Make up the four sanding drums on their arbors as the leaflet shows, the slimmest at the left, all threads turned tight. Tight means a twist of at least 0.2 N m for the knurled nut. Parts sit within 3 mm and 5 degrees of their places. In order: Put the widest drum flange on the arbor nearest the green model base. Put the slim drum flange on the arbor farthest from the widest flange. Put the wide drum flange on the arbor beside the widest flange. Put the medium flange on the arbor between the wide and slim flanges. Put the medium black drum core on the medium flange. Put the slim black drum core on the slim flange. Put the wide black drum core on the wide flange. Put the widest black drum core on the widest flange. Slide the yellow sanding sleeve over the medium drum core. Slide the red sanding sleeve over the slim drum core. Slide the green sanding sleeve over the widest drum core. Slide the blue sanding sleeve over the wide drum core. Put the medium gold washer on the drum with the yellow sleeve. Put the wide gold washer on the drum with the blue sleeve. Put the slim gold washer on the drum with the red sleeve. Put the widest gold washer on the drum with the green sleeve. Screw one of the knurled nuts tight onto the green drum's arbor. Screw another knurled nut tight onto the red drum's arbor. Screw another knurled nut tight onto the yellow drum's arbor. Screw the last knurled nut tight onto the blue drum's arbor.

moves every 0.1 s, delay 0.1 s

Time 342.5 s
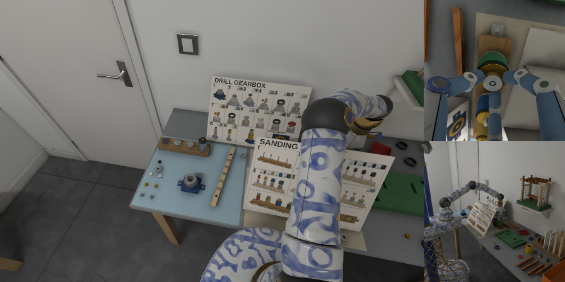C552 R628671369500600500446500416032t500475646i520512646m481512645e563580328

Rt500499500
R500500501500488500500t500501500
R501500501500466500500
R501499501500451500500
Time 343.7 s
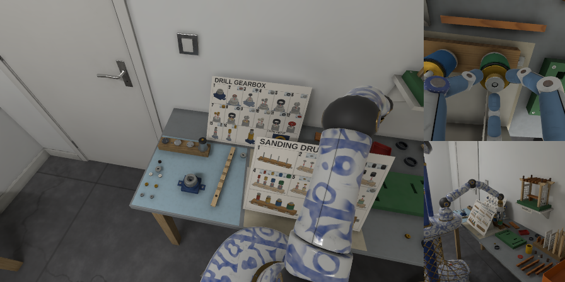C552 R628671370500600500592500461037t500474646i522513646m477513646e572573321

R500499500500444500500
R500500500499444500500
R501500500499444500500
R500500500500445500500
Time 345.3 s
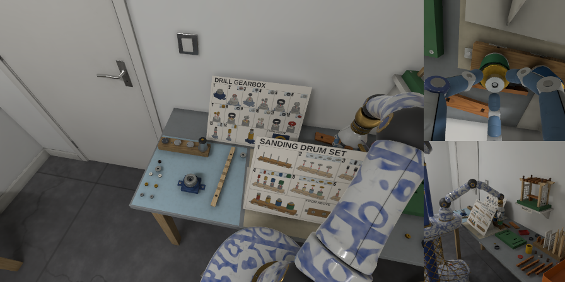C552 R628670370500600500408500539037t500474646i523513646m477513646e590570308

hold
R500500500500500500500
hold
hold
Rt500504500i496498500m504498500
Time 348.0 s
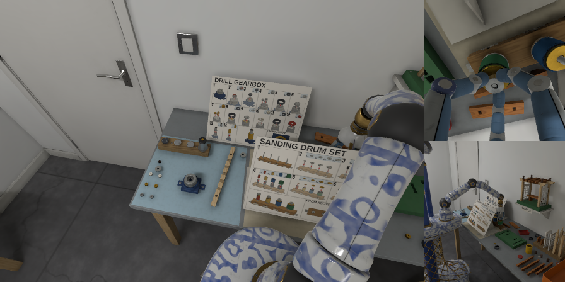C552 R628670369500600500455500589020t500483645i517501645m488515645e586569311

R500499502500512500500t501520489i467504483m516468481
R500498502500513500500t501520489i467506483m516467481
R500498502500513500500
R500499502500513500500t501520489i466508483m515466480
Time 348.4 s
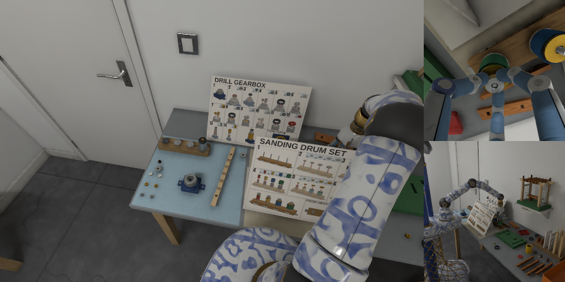C552 R628670370500600500470500595020t500483645i517501645m487514645e585570312

R500499502500514500500t501520489
R500498502500514500500t501520489
R501499502501514501500t501521489
R502499500500514500500t501523488i472499485
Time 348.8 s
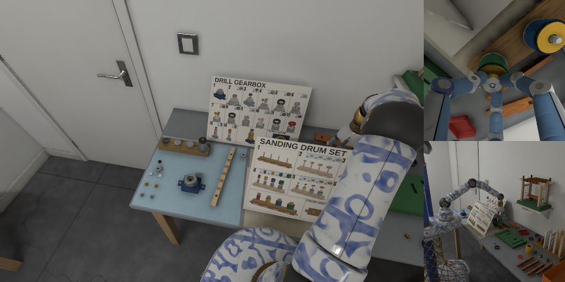C552 R628670370500600500488500599019t500480646i494514637m485508645e584570313

R500499499500513500500t501526485i497481494m517477484
R497499504501512500500t500520489i504484501m519505493
R498499504501512500500
R498499504501512500500t500521489i499491498m520504492
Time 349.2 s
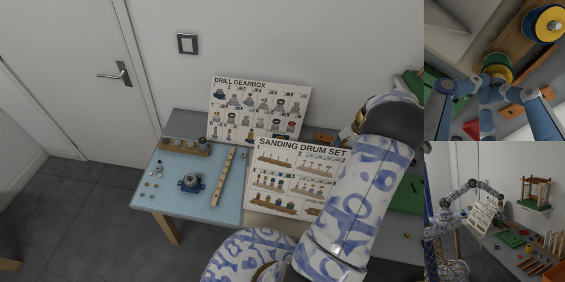C552 R628670369500600500506500600007t500486645i493503635m492490638e583570314

R497499505500512500500t500524487i493489494m523501490
R497499505500511500500t500525487i492489494m524501489
R497499505501507500500t500526486i491489493m525501488
R497500506t500527485i491488492m525500487
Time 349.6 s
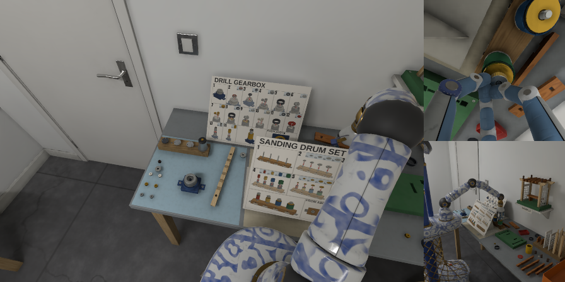C552 R629670369500600500521500598007t500486647i492502637m492490640e582570314

Rt500527484i491488490m526500485
Ri490488490
Ri491488490m525498485
Rt500518489i499493497m518502491
Rt500501496i516503505m501511501
Rt500489499i528510509m487519505
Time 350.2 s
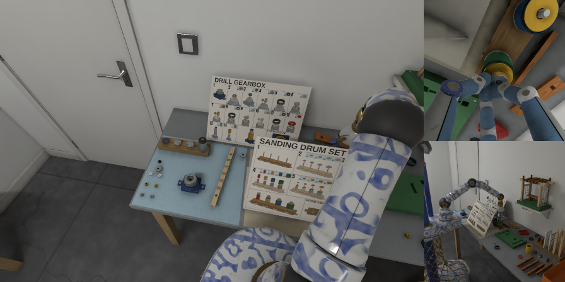C552 R629670369500600500521500598007t500486648i493502638m492490641e582570315

Rt500488499i528513509m484521506
R497502504500500501500t500489500i529512509m485521506
Rt500495500i527512508m491514503
Rt500499500i527513508m498506501
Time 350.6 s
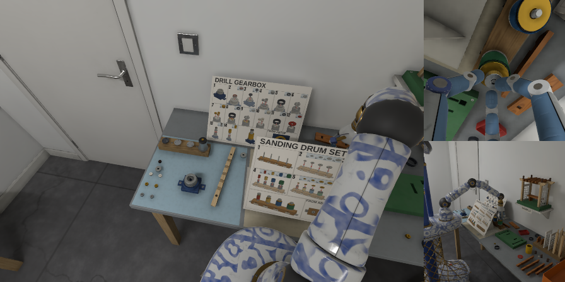C552 R629669370500600500521500598027t500473647i510507640m477511647e582570314

Rt500501500i527513508m501501500
Ri528514508
Rt500501500i528514508
Ri508504503
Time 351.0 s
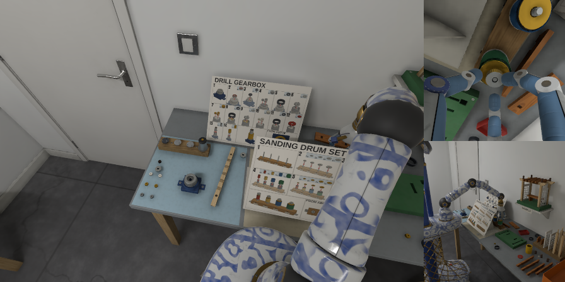C552 R628670370499600500521500598045t500473647i532517648m477514647e582570314

Ri489495499
Ri485493498
Ri488495498
R500495500t500499500i495498498m499500500
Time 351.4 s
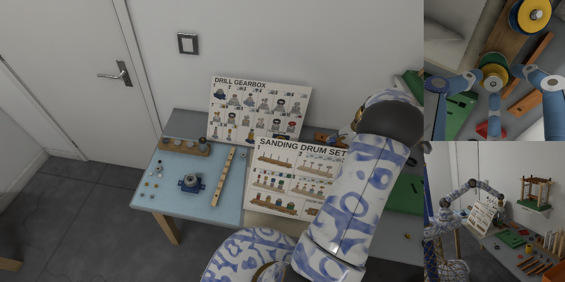C552 R628670370500600500521500598041t500473647i527515648m477514647e582570314

R500486499i498499499
R497475500500498500500
R493466502500494500500
R484465506500490500500
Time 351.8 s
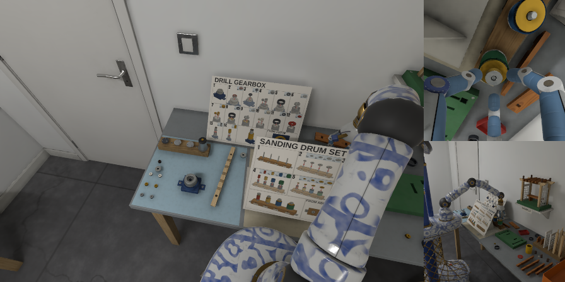C552 R627663370500600500519500598039t500472647i524514647m476514647e580566312

R470472510500487500500
R457483514500486500500
R450493516499484500500
R447498518499483500500
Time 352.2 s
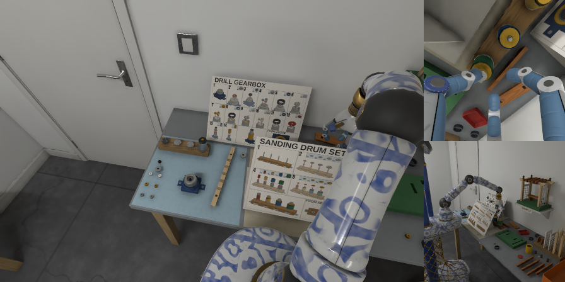C552 R613653375500600501500499600039t500472647i524514647m476514647e572560311

R447499518500484500500
R447499517500484500500
R446499517500483501500
R446500518500483501500
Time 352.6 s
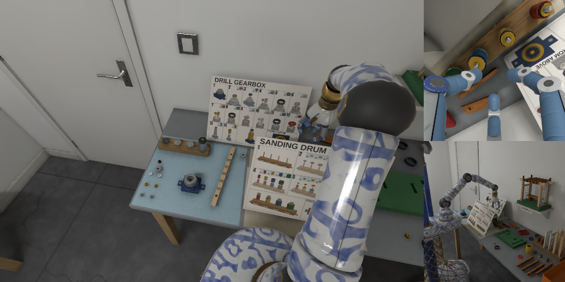C552 R591652382500600500475500597039t500472647i524514647m476514647e563558312

R447500518500484500500
R447500518500484500500
R446499518500483501500
R446500518500483501500
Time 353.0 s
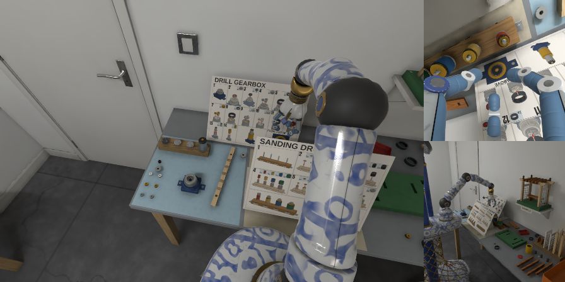C552 R568652389500600500453500588039t500472647i524514647m476514647e555560315

R447500517500483500500
R445500514500483500500e476508510
R445502510500484500500
R445504504501484500500
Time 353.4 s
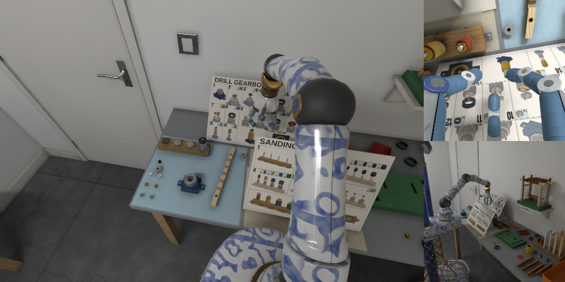C552 R545653396500600500432500574039t500472647i524514647m476514647e546563319

R445506498501484500500
R445507491500483501500
R446509486500483501500
R448509483500484500500
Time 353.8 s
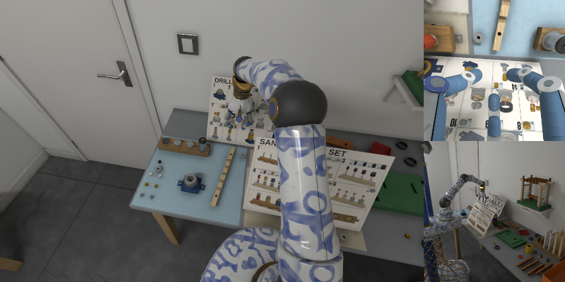C552 R522656394500600500417500555039t500472647i524514647m476514647e537564319

R448509482500484500500
R447510481500483500500
R448510481500483501500
R447510481500483501500
